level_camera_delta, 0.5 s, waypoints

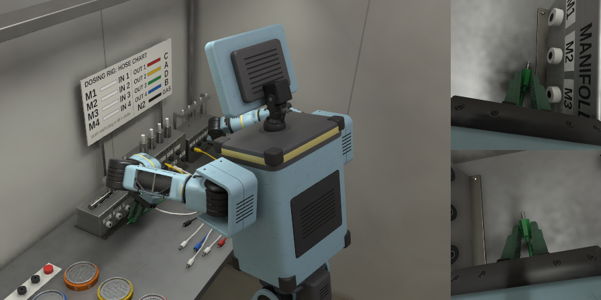R 43 1202 1992, 20 86 47, 93 -1 -38, 18. L -299 1199 1470, -40 86 -32, -78 -14 61, 17. Base. Camera 1218, 2 51 86, 100 -4 0

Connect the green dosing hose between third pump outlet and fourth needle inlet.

R498477496500500500483 L505478502500500500484
